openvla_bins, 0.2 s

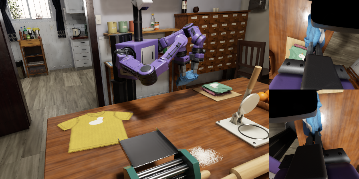R 314 -102 1228, 17 90 40, 50 28 -82, 10. L 401 -124 1275, -6 96 29, -50 -28 82, 10. Base. Camera 531, -5 -93 -35

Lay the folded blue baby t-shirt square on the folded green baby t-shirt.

128 128 128 128 128 128 17 128 128 128 128 128 128 16 155 128 133
